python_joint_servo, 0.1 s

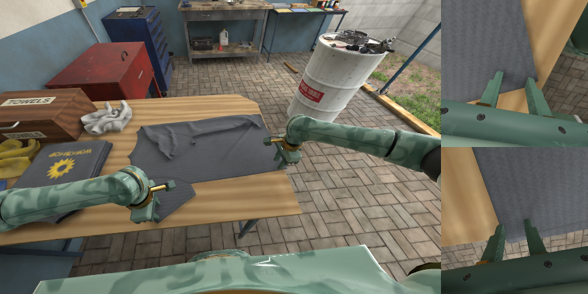R joints 70 54 -87 101 96 -87 -19, 453 -284 825, 1 2 -100, 100 7 1, 31. L joints 57 54 -87 131 85 -101 24, 304 206 821, -1 1 -100, -100 -8 1, 37. Torso joints 332. Base. Head -5 52. Camera 143 -7 1361, 61 -5 -79, -9 -100 0
right.servo_j([1.227, 0.943, -1.522, 1.760, 1.682, -1.524, -0.336])
right.gripper.move(0.031)
left.servo_j([0.998, 0.941, -1.515, 2.278, 1.481, -1.770, 0.419])
left.gripper.move(0.037)
torso.move(0.332)
base.move(0.000, 0.000, 0.000)
head.move(-0.089, 0.908)

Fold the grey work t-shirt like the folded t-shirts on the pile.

right.servo_j([1.211, 0.948, -1.524, 1.762, 1.662, -1.508, -0.342])
left.servo_j([0.985, 0.935, -1.519, 2.268, 1.461, -1.759, 0.414])
